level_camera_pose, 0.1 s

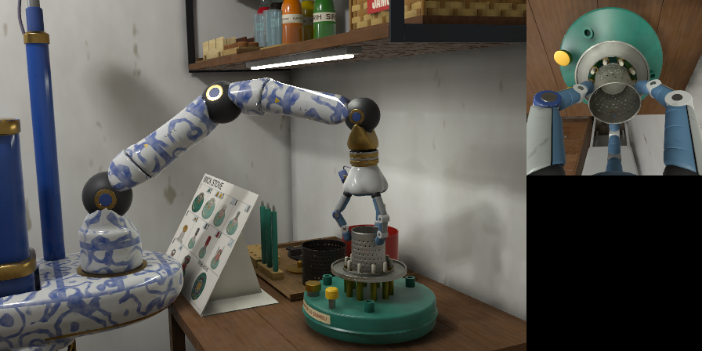R 213 308 1228, 4 100 0, 99 -4 -13, 68, tips 0 -41 146, 37 21 146, -36 21 146. Base. Camera 500, 0 14 99, 100 3 0
R553577557504600500599496487068t500500500i500500500m500500500 B500500500

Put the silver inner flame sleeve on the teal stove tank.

R553577557504600500599496487076t500495500i505503500m495503500
